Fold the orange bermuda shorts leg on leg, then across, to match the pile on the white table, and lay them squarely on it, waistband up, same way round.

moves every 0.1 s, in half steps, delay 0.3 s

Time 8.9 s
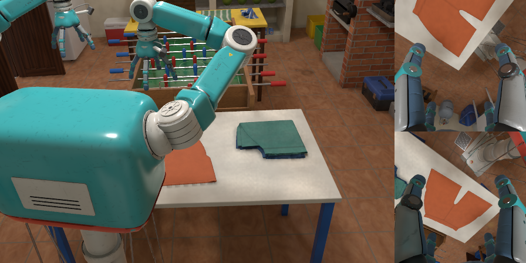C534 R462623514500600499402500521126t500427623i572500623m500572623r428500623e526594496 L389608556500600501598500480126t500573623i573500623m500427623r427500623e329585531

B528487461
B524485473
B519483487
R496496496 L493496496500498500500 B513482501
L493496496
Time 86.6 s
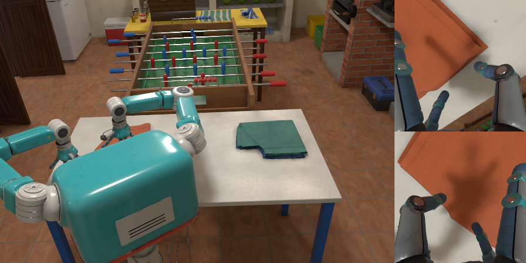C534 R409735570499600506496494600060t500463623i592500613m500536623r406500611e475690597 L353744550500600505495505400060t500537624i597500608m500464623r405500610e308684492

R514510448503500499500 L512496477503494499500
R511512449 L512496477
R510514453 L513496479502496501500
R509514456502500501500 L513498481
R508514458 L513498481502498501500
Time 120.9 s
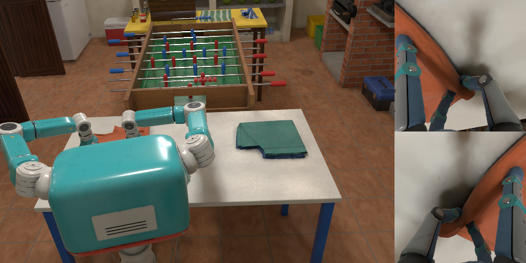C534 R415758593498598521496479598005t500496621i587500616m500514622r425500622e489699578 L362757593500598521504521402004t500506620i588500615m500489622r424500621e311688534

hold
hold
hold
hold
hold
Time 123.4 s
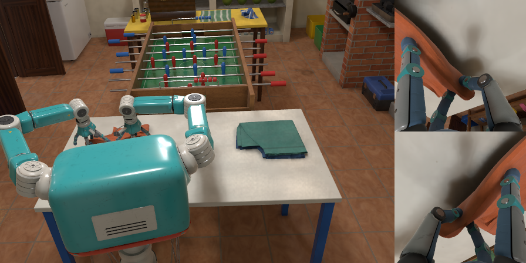C534 R416741597499598520496480598004t500496621i584500618m500514622r425500622e488689579 L362740595499598520504520402004t500506620i584500618m500489622r424500621e311680534

R502466506500500500500 L498464508
R502468506498500500500 L500468506498500502500
R502470506 L500470504
R502472506 L498472506
R502476504 L498474504500500500500
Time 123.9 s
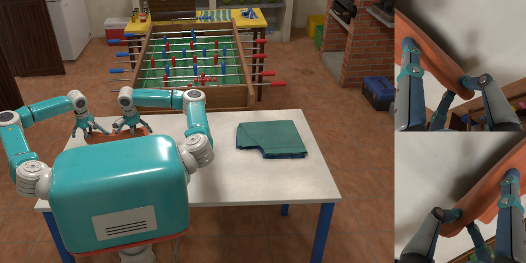C534 R415733599499598518496482598004t500496621i584500618m500514622r425500622e488685579 L362731598500598519504519402004t500506620i584500618m500489622r424500621e313676534

R502480502500500500500 L498478502e510486504
R502486500 Le508492504
L500492500
hold
hold
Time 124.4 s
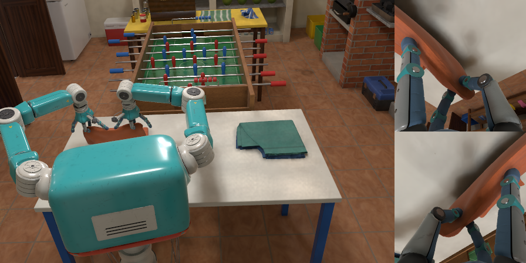C534 R415727601499598517496483598004t500496621i584500618m500514622r425500622e487682579 L362725599499598517504518402004t500506620i583500619m500489622r424500621e315673535

hold
hold
hold
hold
hold
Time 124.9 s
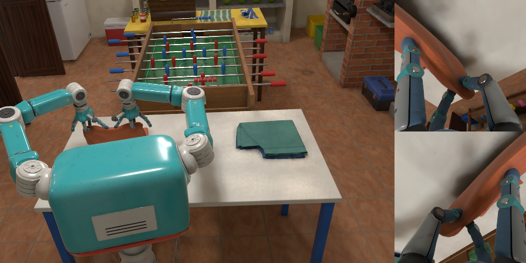C534 R415726601499599517496483598004t500496621i584500618m500514622r425500622e487681579 L362725600499598518504518402004t500506620i583500619m500489622r424500621e315672535

hold
hold
hold
hold
R502488498500500500500e498488498 L498488496
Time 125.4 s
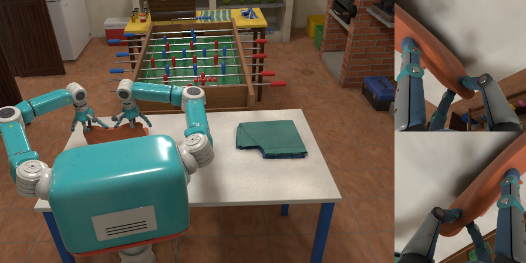C534 R415726601499598517496483598004t500496621i584500618m500514622r425500622e487681579 L362725600499598518504518402004t500506620i583500619m500489622r424500621e315672535

R502480498e498484498 L500478496498500500500
R502474498498500500500e494488500 L500472496
R504476498 L500474498
R504466500 L500464500498498500500
R506462498500500500500 L502460496
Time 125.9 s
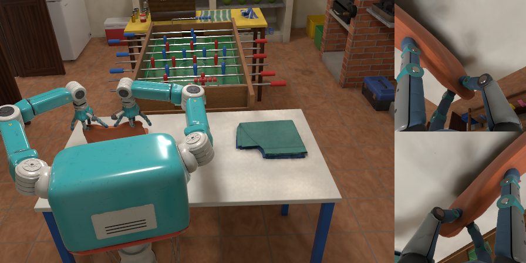C534 R415724601499598517496483598004t500496621i584500618m500514622r425500622e487679578 L362722599499598517504517402004t500506620i584500618m500489622r424500621e315671535

R506462498498500500500 L502460498498500500500
R504464498 L502460500
R506462498498500498500 L504460498498500500500
R506458498498500498500 L504458496496500502500
R506458496496500500500 L504458498
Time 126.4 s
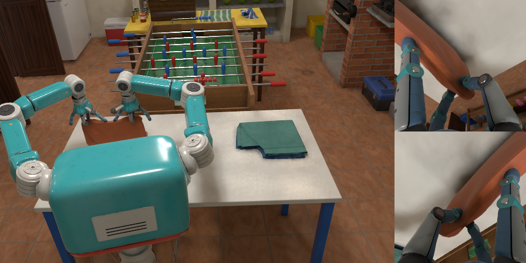C534 R416717601499599515496485599004t500496621i584500618m500514622r425500622e486676578 L362715599500599515504515401004t500506620i584500618m500489622r424500621e317668535

R506460496 L504458498498500500500
R508460496498498500500e498472494 L506458494498498500500
R508458494498496500500e500464492 L508458490498498500500
R510458490498496500500e502468492 L508458488498498500500
R512464488496496500500e502478494 L510464484496498500500
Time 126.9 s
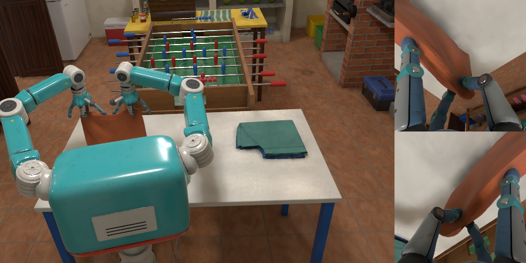C534 R417707601499599512496488599004t500496621i584500618m500514622r425500622e486671577 L363705599499599512504512401004t500506620i584500618m500489622r424500621e321664535

R512464486e504474492 L509466480496496500500
R514466484498498498500e506470490 L511466478
R514466482498498498500 L511468478498498500500
R514468482498496500500 L511470478498498500500
R512474482 L509474478498498500500
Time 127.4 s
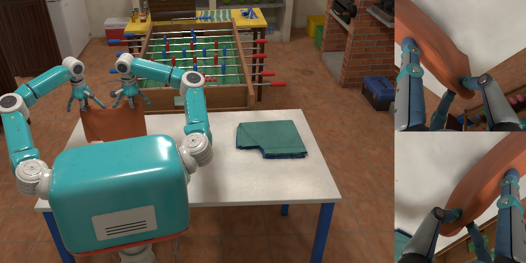C534 R419698599499600510494490599004t500496621i584500618m500513622r425500622e487662575 L365696596499600509507510401004t500506620i584500618m500489622r424500621e323659535

R512476484498498500500e506480492 L509476478498498500500
R510476484e506478490 L507478480498498500500
R510480486498498500500e504484494 L508482484
Re500494498 L504488490
R504494496
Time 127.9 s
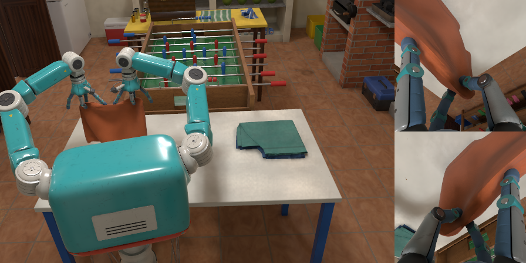C534 R422691595499600508492492599004t500496621i584500618m500513622r425500622e490656573 L368689591500600508509508401004t500506620i584500618m500489622r424500621e324655534

hold
R502496498
hold
hold
hold
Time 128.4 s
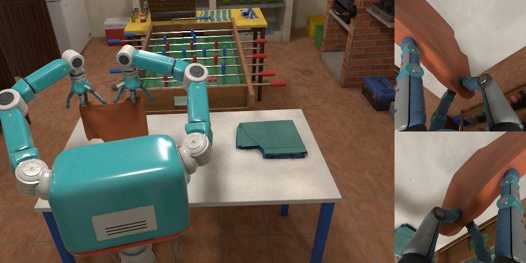C534 R423689594499600507491493599004t500496621i584500618m500513622r425500622e491654571 L369687589499600507509507401004t500506620i584500618m500489622r424500621e324654533

hold
hold
hold
hold
hold
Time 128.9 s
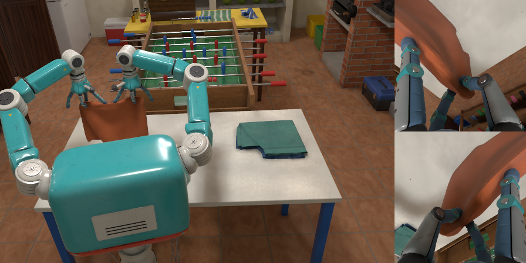C534 R423689594499600507491493599004t500496621i584500618m500513622r425500622e491654571 L369687589499600507509507401004t500506620i584500618m500489622r424500621e324654533

hold
hold
hold
hold
hold
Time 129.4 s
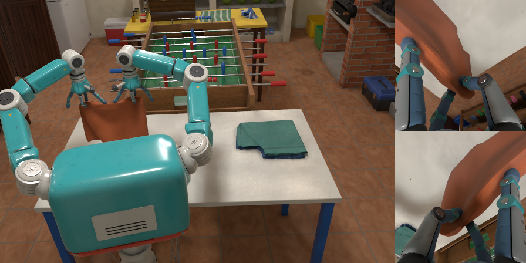C534 R423689594499600507491493599004t500496621i584500618m500513622r425500622e491654571 L369687589499600507509507401004t500506620i584500618m500489622r424500621e324654533

hold
hold
hold
hold
hold
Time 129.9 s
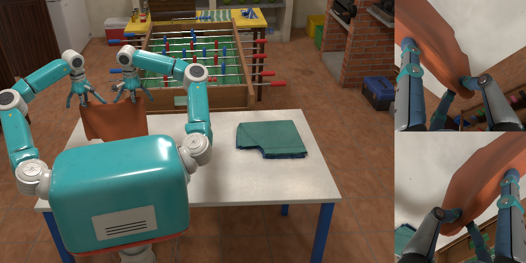C534 R423689594499600507491493599004t500496621i584500618m500513622r425500622e491654571 L369687589499600507509507401004t500506620i584500618m500489622r424500621e324654533

hold
hold
hold
hold
hold
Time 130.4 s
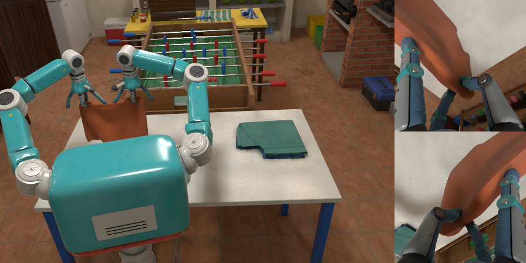C534 R423689594499600507491493599004t500496621i584500618m500513622r425500622e491654571 L369687589499600507509507401004t500506620i584500618m500489622r424500621e324654533

hold
hold
hold
hold
hold
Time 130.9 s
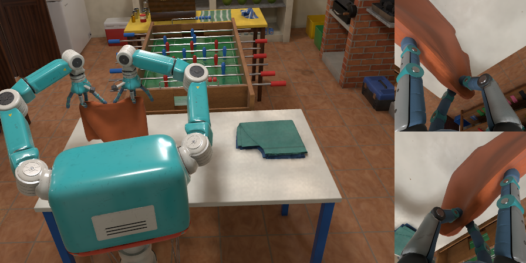C534 R423689594499600507491493599004t500496621i584500618m500513622r425500622e491654571 L369687589499600507509507401004t500506620i584500618m500489622r424500621e324654533

hold
hold
hold
hold
hold
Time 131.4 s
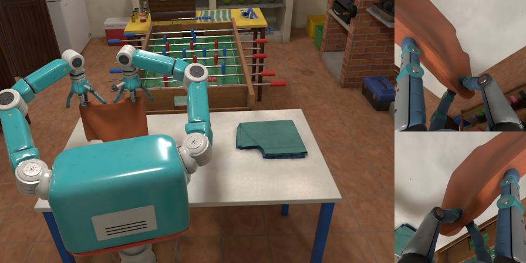C534 R423689594499600507491493599004t500496621i584500618m500513622r425500622e491654571 L369687589499600507509507401004t500506620i584500618m500489622r424500621e324654533

hold
hold
hold
R508496494 L506498492500498500500
R512496490500498500500 L512498486498496500500
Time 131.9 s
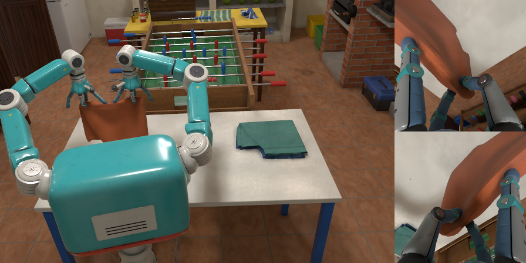C534 R423689594499600507491493599004t500496621i584500618m500513622r425500622e491654571 L369687589499600507509507401004t500506620i584500618m500489622r424500621e324654533

R516496486500496500500 L515496480
R518498486500496500500 L515496478500498500500
R518496486500496498500 L517496478500496500500
R520496483498496498500 L519496475498496500500
R522496481498496500500 L523496473498496500500
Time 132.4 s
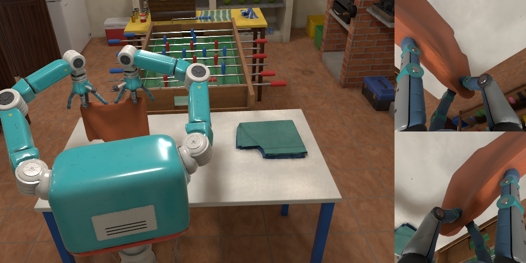C534 R424689592499600507490493599004t500496621i584500618m500513622r425500622e493654571 L371687587499600506511506401004t500506620i584500618m500489622r424500621e324654533

R523496479498494500500 L523494471498496500500
R523496479498494500500 L525494469498494500500
R523496479498494500500 L525494469
R525496479 L527496467498496500500
R525494477500494498500e524490491 L527496465498494500500
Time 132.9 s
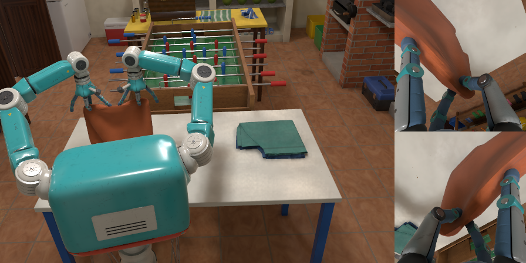C534 R429688588499600505486495599004t500496621i584500618m500513622r425500622e499654571 L376687581499600505514505401004t500506620i584500618m500489622r424500621e324652532

R525494477500494498500e524480485 L527496465498494500500
R525494475498494500500e526488489 L529494465498494498500
R527496477498494500500 L529494467498494498500
R527496477498494500500 L529494467498494500500
R525496477498494500500 L527496465498494500500
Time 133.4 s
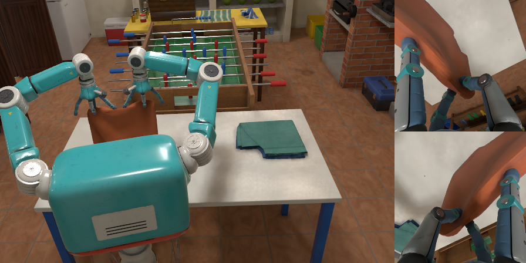C534 R436688583500600504481496598004t500496621i584500618m500513622r425500622e506651569 L383686573499600504519504402004t500506620i584500618m500489622r424500621e326651532

R525494477498494500500 L527496465498494500500e512490500
R525494477498494498500 L527496467498496500500
R525496479498494498500m500459459 L525494469498496500500
R523496479 L523494469498496500500
R522496481500496500500 L523494471498494500500
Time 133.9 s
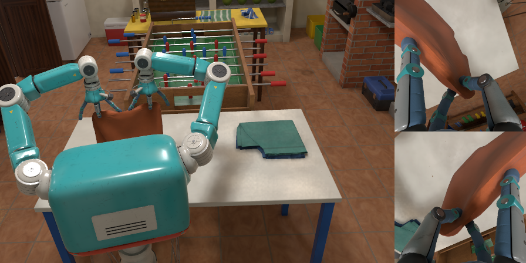C534 R442688578499600502476497597004t500496621i584500618m500513622r425500622e513651567 L391686565500600502525502403004t500506620i583500619m500489622r424500621e328648532

R522494481500496500500 L523496471
R522496481498494500500 L519496475500496500500
R518496484 L517496478500496500500
R516496486498496498500 L515496478498496500500
R516494488 L515496480
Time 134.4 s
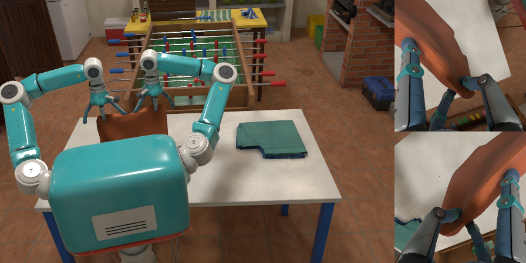C534 R448687573499600501472498596004t500496621i584500618m500513622r425500622e519651565 L397685557499600501528501404004t500506620i583500619m500489622r424500621e332645532

R514496490500498500500 L512496484498498500500
R510496492500498500500 L508496490
hold
hold
hold
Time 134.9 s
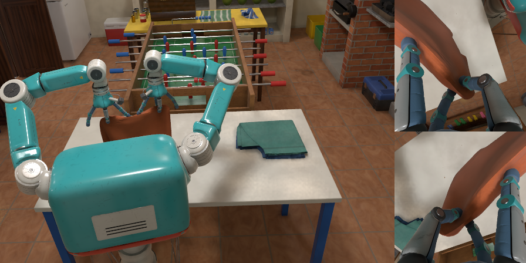C534 R452687570500600500469500595004t500496621i584500618m500513622r425500622e522652564 L401685553500600500531500405004t500506620i584500618m500489622r424500621e334644532

hold
hold
hold
hold
B494500491
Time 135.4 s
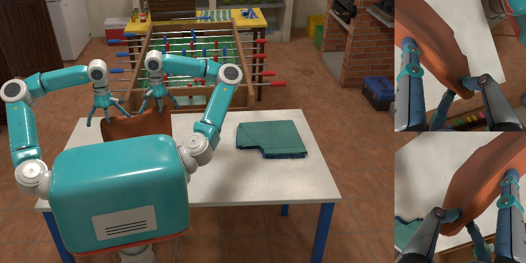C534 R453687569500600500468500595004t500496621i584500618m500513622r425500622e523652564 L402685552500600500531500405004t500506620i584500618m500489622r424500621e335644532

B482500476
B470501458
R503494490 L501494490502500500500 B462500444
R510492477 B457500431
B458497433
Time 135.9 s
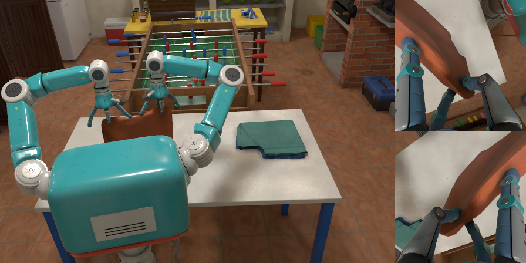C534 R455687566500600499471501596004t500496621i584500618m500513622r425500622e525652557 L404685550500600499529499404004t500506620i584500618m500489622r424500621e337644531

B463495436
B473493441
L507512541 B485494453
B495494469
L491490490 B499492482
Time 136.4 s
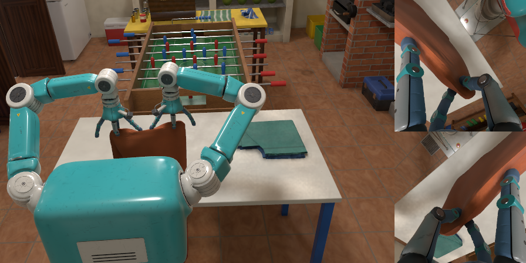C534 R470685534500600502486498599004t500496621i584500618m500513622r425500622e539651520 L417683526500600503513502401004t500506620i584500618m500489622r424500621e348643524

B500491482
B501491476
B501490470
B501489466
B502488459
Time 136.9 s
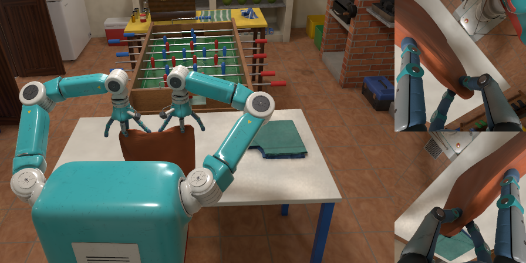C534 R479687531500600500496500600004t500496621i584500618m500513622r425500622e544652506 L425685529500600500504500400004t500506620i584500618m500489622r424500621e355644529

B503487454
L500498500 B504485450
B504483447
R502498499 B504481444
B504479438
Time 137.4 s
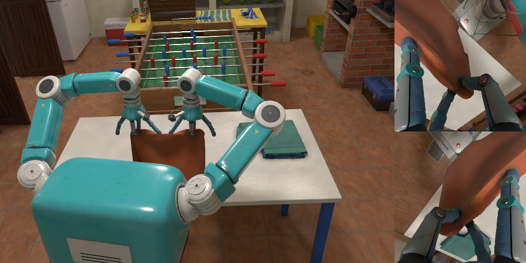C534 R489687523500600500511500599004t500496621i584500618m500513622r425500622e550652489 L436685529500600500489500401004t500506620i584500618m500489622r424500621e366644539

B505477432
L502496499 B507475428
B508473428
B508470434
B507468438
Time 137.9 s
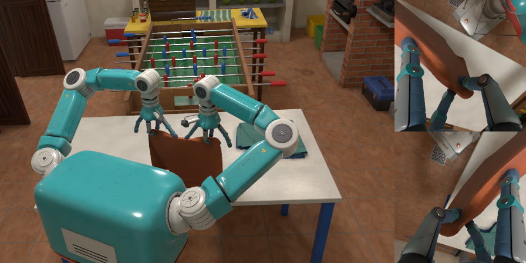C534 R503687509500600500534500594004t500496621i584500618m500513622r425500622e555652461 L453685527500600500466500406003t500506620i584500618m500489622r424500621e388644553

B507465439
L500498503t500474476 B506463432
R511502505 B503464414
B501466401
R507498499500502500500 B499469396
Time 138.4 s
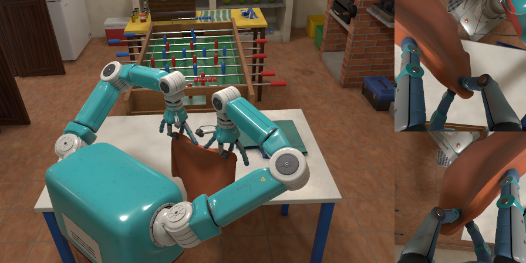C534 R517687488500600500559500581003t500496621i584500618m500512622r425500622e554652430 L474684520500600500441501419003t500505620i583500619m500489622r424500621e420644564

L499496502 B498472391
B498474390
B497477395
R502498499 B496481402
B496483405
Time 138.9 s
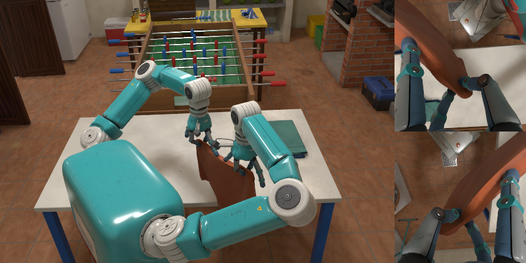C534 R529687464500600500578500562003t500496621i584500618m500512622r425500622e549652398 L496685506500600500422500437003t500505619i584500618m500489622r424500621e455645563

B496486411
B495488420
Lt500475477 B495491425
R500496502 L498496504 B496493429
R504498498500500500500 L502498500 B496495436
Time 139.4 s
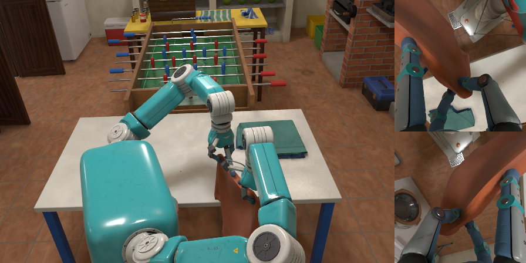C534 R533687434500600500592500538003t500496621i584500618m500512622r425500622e533653365 L512685483500600500408500461003t500505619i584500618m500488622r424500621e488645549

B497497445
R500496502 L498496504 B498499453
B499500462
Lm500541456 B500502471
B501503480
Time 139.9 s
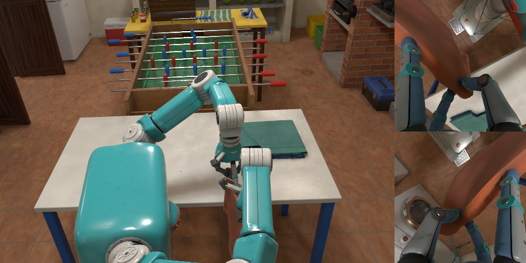C534 R528687414500600500598500520003t500496621i584500618m500512622r425500622e515653345 L517685466500600500402500479003t500505619i584500618m500488622r424500621e505645535

R502498500 B502504489
L498496502 B508505495
B517505497
L504498501 B525505497
B533504496
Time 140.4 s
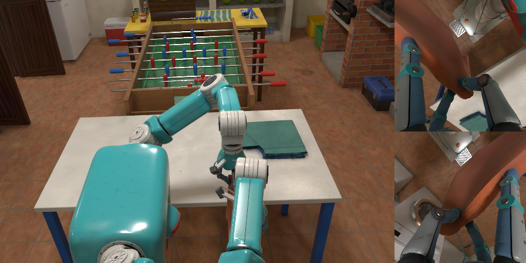C534 R525687406500600500599500513003t500496621i584500618m500512621r425500622e507652339 L518685459500600500401500487003t500505619i583500619m500488622r424500621e511645529

B542504495
B549504494
B556503492
B562502490
B568502489
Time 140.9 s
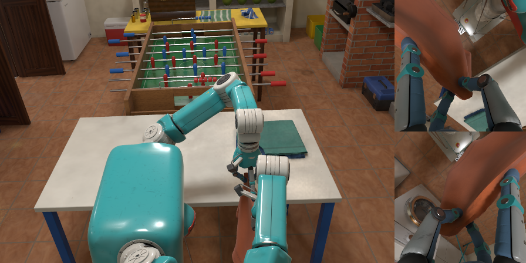C534 R539687407500600500599500514003t500496621i584500618m500512622r425500622e523652340 L532685460501600500401501486003t500505619i583500619m500488622r424500621e526645530

B570501489
B570500488
B568500488
B566499488
B562499488
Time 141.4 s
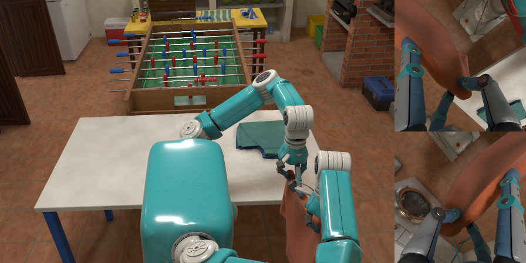C534 R574687409500600500599500514003t500496621i584500618m500512621r425500622e556653339 L566685462500600500401500486003t500505619i583500619m500488622r424500621e559644529

B557498488
B550498489
B543498490
B534497490
R458482513499498494500 B526497490
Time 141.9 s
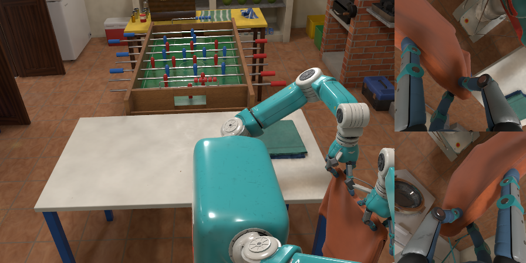C534 R612688409499600500599501513003t500496621i584500618m500512621r425500622e589653340 L604686462499600500401499486003t500505619i583500619m500488622r424500621e594644530

B516497492
hold
R498500492 B501497502
B499497509
B500497519
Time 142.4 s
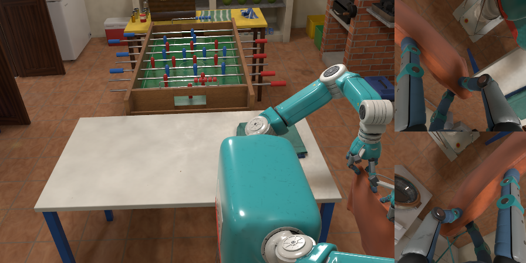C534 R625687410500600500599500513003t500496621i584500618m500512621r425500622e603651340 L618685463500600500401500487003t500505619i584500618m500488622r424500621e610642532

B502497532
R512506489 B503497543
L507502495 B504498551
R492496503 B505500559
B505501571
